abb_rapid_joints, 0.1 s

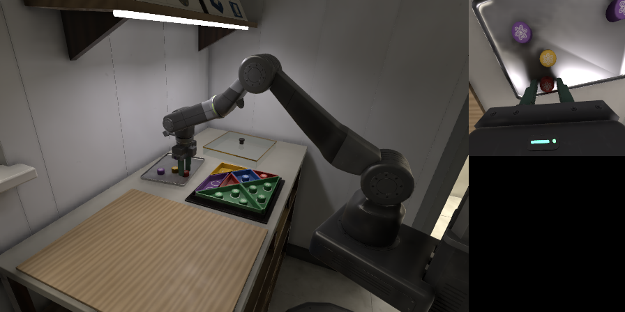R joints -20 66 50 0 63 -3, 723 175 28, 2 1 -100, 39 -92 0, 39. Torso joints 469. Base. Camera -76 727 548, 63 -66 -42, -71 -71 6
MoveAbsJ [-20.2,65.7,49.6,0.1,63.3,-2.6], vmax, fine, tool0;
g_MoveTo 38.9;
Set_torso [468.7];
Set_base [0.0,0.0,0.0];

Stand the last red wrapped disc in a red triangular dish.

MoveAbsJ [-20.1,66.5,47.8,0.2,65.3,-2.7], vmax, fine, tool0;
Set_base [0.1,0.0,0.0];
